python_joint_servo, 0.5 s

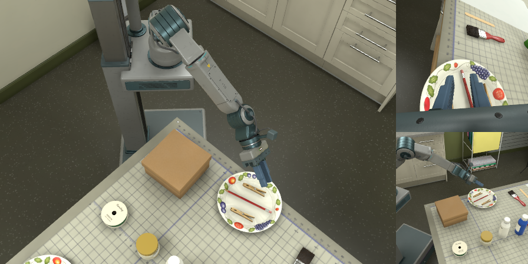R joints -92 -44 -144 99 -130 23 -102, 385 -633 90, 35 -74 -58, -58 -66 48, 24. Torso joints 546. Camera 141 -1155 1223, 3 53 -85, 100 -4 1
arm.servo_j([-1.613, -0.763, -2.516, 1.729, -2.267, 0.396, -1.776])
arm.gripper.move(0.024)
torso.move(0.546)

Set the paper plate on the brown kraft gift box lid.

arm.servo_j([-1.730, -0.836, -2.404, 1.759, -2.053, 0.954, -2.084])
